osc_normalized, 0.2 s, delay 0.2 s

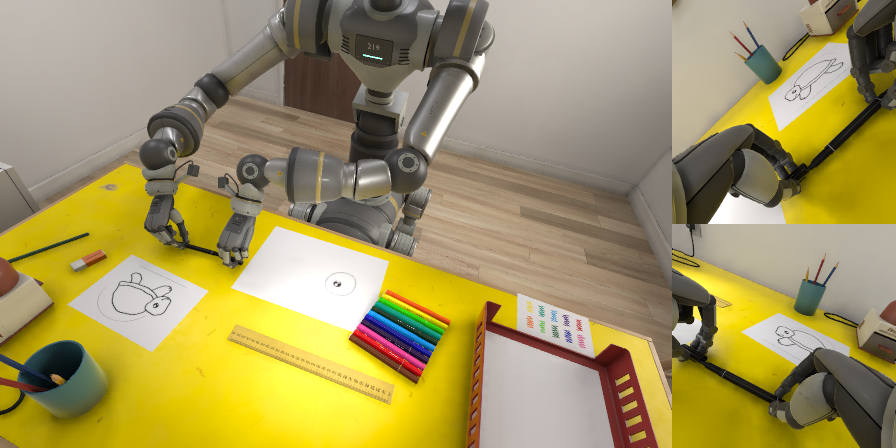R 668 -269 752, -7 40 -91, 99 10 -3, 0, tips 13 30 104, 14 47 105, 5 37 55, -8 34 50, -18 34 45. L 661 -136 754, 0 0 -100, -100 -5 0, 6, tips 13 -27 105, 20 -46 105, 6 -46 105, -8 -36 47, -18 -35 43. Camera 1059 207 1330, -71 -21 -67, -36 93 9

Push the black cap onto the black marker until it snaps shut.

[0.000, 0.000, 0.000, 0.000, 0.000, 0.000, 1.00, 0.000, 0.000, 0.000, 0.000, 0.000, 0.000, 0.000, 0.007, -0.012, 0.000, 0.007, -0.007, 0.000, 0.000, 0.000, 0.003, -0.033, -0.002, 0.000, 0.000, 0.000, 1.00, 0.000, 0.000, 0.000, 0.000, 0.000, 0.000, 0.000, 0.000, 0.000, 0.000, 0.000, 0.000, 0.000, 0.000, 0.000]
